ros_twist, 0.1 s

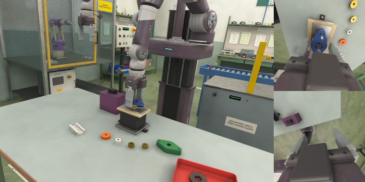R 325 -384 369, 0 -1 -100, 0 -100 1, 94. L 395 62 127, 0 -1 -100, 100 10 0, 70. Base. Camera 1006 547 438, -75 -58 -31, -63 77 7

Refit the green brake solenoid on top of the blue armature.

right_twist: {linear: {x: 0.000, y: 0.000, z: 0.000}, angular: {x: 0.00, y: 0.00, z: 0.00}}
right_gripper: {position: 0.094}
left_twist: {linear: {x: 0.000, y: 0.003, z: 0.157}, angular: {x: 0.00, y: 0.00, z: 0.00}}
left_gripper: {position: 0.070}
cmd_vel: {linear: {x: 0.000, y: 0.000}, angular: {z: 0.00}}
